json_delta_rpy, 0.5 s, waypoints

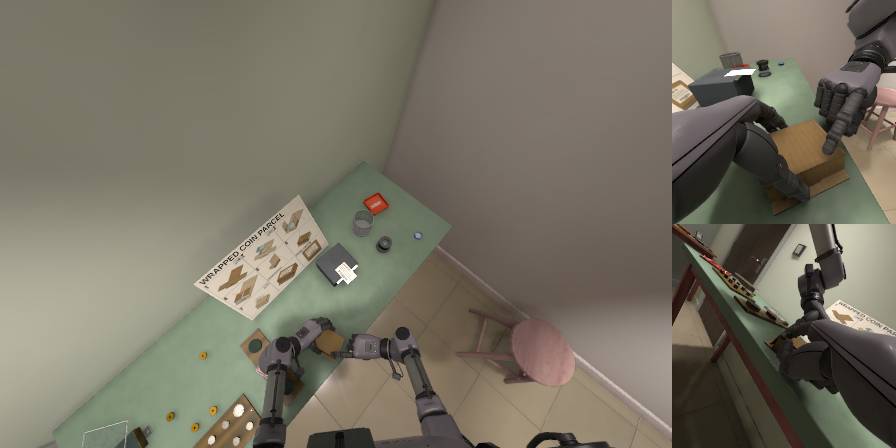R 129 -50 857, 6 48 -87, 13 87 48, 0, tips 33 78 94, 28 121 116, 5 40 64, -11 38 58, -27 36 55. L 177 36 880, -22 -45 -86, -81 58 -10, 77, tips 16 6 125, 24 -86 125, 5 -85 125, -14 -82 122, -35 -82 110. Base. Camera 219 -6 1834, 40 -4 -91, -9 -100 0

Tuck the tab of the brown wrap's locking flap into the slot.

{"right": {"position": {"x": -1.4, "y": 0.7, "z": 10.2}, "rotation": {"roll": -3.0, "pitch": 0.2, "yaw": -0.4}, "thumb": {"thumb_x": 0.1, "thumb_y": -0.6, "thumb_z": 0.4}, "index": {"index_x": -3.7, "index_y": -35.3, "index_z": 10.5}, "middle": {"middle_x": 0.0, "middle_y": 0.0, "middle_z": -0.1}, "ring": {"ring_x": 0.2, "ring_y": 0.0, "ring_z": -0.1}, "little": {"little_x": 0.3, "little_y": 0.1, "little_z": 0.3}}, "left": {"position": {"x": -1.1, "y": 0.2, "z": -0.2}, "rotation": {"roll": -0.4, "pitch": -0.2, "yaw": -0.1}, "grip": 0.62, "thumb": {"thumb_x": 1.6, "thumb_y": -27.8, "thumb_z": 2.6}, "index": {"index_x": -1.0, "index_y": 19.9, "index_z": -1.9}, "middle": {"middle_x": 0.0, "middle_y": 7.2, "middle_z": -1.0}, "ring": {"ring_x": -1.0, "ring_y": 3.5, "ring_z": 0.0}, "little": {"little_x": 0.0, "little_y": 1.5, "little_z": 0.0}}, "base": {"forward": -0.1, "left": -0.3, "turn_left": 0.0}}
